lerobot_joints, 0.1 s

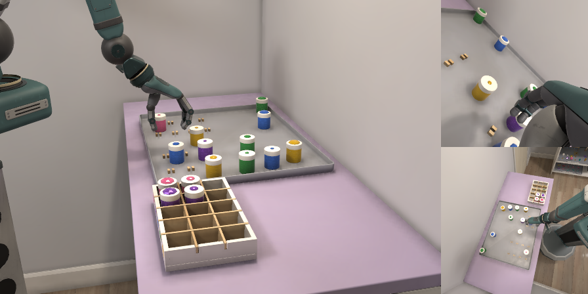R joints 45 23 144 -23 0, 353 -270 97, 0 0 -100, 72 -70 0, 61, tips 15 9 124, 21 85 125, 4 85 125. Torso joints 659. Base. Camera -596 -1022 504, 79 49 -37, 52 -85 -2
{"j1.pos": 44.7, "j2.pos": 22.6, "j3.pos": 143.7, "j4.pos": -23.4, "j5.pos": -0.5, "grip.pos": 64, "thumb_x.pos": 15.0, "thumb_y.pos": 8.8, "thumb_z.pos": 124.3, "index_x.pos": 21.1, "index_y.pos": 85.1, "index_z.pos": 125.2, "middle_x.pos": 4.2, "middle_y.pos": 84.8, "middle_z.pos": 125.4, "t1.pos": 659.0, "forward.pos": 0.0, "left.pos": 0.0, "turn_left.pos": 0.0}

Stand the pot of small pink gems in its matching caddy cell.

{"j1.pos": 36.2, "j2.pos": 22.9, "j3.pos": 142.6, "j4.pos": -22.4, "j5.pos": 0.2, "grip.pos": 64, "thumb_x.pos": 15.0, "thumb_y.pos": 8.9, "thumb_z.pos": 124.3, "index_x.pos": 21.2, "index_y.pos": 85.9, "index_z.pos": 125.3, "middle_x.pos": 4.2, "middle_y.pos": 84.8, "middle_z.pos": 125.5, "t1.pos": 658.9, "forward.pos": -0.1, "left.pos": 0.0, "turn_left.pos": 0.0}
